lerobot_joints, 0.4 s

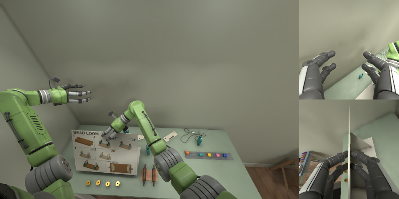R joints -31 36 13 59 92 -118 95, 466 270 253, -34 71 -61, 87 -1 -50, 0, tips 18 -6 146, 18 8 146, -18 8 146, -18 -6 146. L joints 44 9 68 52 107 -121 81, 598 380 472, 74 -54 -41, -59 -81 0, 69, tips 18 43 147, 18 -42 147, -18 -42 147, -18 42 147. Torso joints 812. Base. Camera 119 6 847, 76 2 -65, 3 -100 0
{"right_j1.pos": -31.4, "right_j2.pos": 35.5, "right_j3.pos": 12.5, "right_j4.pos": 58.6, "right_j5.pos": 91.9, "right_j6.pos": -117.6, "right_j7.pos": 95.2, "right_grip.pos": 0, "right_thumb_x.pos": 18.4, "right_thumb_y.pos": -5.8, "right_thumb_z.pos": 146.0, "right_index_x.pos": 18.4, "right_index_y.pos": 7.9, "right_index_z.pos": 146.1, "right_middle_x.pos": -18.4, "right_middle_y.pos": 7.8, "right_middle_z.pos": 146.3, "right_ring_x.pos": -18.4, "right_ring_y.pos": -6.3, "right_ring_z.pos": 145.7, "left_j1.pos": 43.8, "left_j2.pos": 8.9, "left_j3.pos": 68.4, "left_j4.pos": 52.2, "left_j5.pos": 106.6, "left_j6.pos": -120.7, "left_j7.pos": 81.3, "left_grip.pos": 55, "left_thumb_x.pos": 18.4, "left_thumb_y.pos": 42.7, "left_thumb_z.pos": 146.9, "left_index_x.pos": 18.4, "left_index_y.pos": -42.3, "left_index_z.pos": 146.8, "left_middle_x.pos": -18.4, "left_middle_y.pos": -42.3, "left_middle_z.pos": 146.8, "left_ring_x.pos": -18.4, "left_ring_y.pos": 42.4, "left_ring_z.pos": 146.8, "t1.pos": 811.9, "forward.pos": 0.0, "left.pos": 0.0, "turn_left.pos": 0.0}

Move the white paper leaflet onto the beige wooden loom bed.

{"right_j1.pos": -31.5, "right_j2.pos": 35.5, "right_j3.pos": 12.6, "right_j4.pos": 58.7, "right_j5.pos": 91.9, "right_j6.pos": -117.7, "right_j7.pos": 95.3, "right_grip.pos": 3, "right_thumb_x.pos": 18.4, "right_thumb_y.pos": -8.7, "right_thumb_z.pos": 146.5, "right_index_x.pos": 18.4, "right_index_y.pos": 10.8, "right_index_z.pos": 146.7, "right_middle_x.pos": -18.4, "right_middle_y.pos": 10.6, "right_middle_z.pos": 146.8, "right_ring_x.pos": -18.4, "right_ring_y.pos": -9.2, "right_ring_z.pos": 146.2, "left_j1.pos": 43.8, "left_j2.pos": 9.0, "left_j3.pos": 68.4, "left_j4.pos": 52.1, "left_j5.pos": 106.6, "left_j6.pos": -120.7, "left_j7.pos": 81.2, "left_grip.pos": 55, "left_thumb_x.pos": 18.4, "left_thumb_y.pos": 42.5, "left_thumb_z.pos": 146.9, "left_index_x.pos": 18.4, "left_index_y.pos": -42.7, "left_index_z.pos": 146.9, "left_middle_x.pos": -18.4, "left_middle_y.pos": -42.7, "left_middle_z.pos": 146.9, "left_ring_x.pos": -18.4, "left_ring_y.pos": 42.7, "left_ring_z.pos": 146.8, "t1.pos": 811.9, "forward.pos": 0.1, "left.pos": 0.0, "turn_left.pos": 0.0}
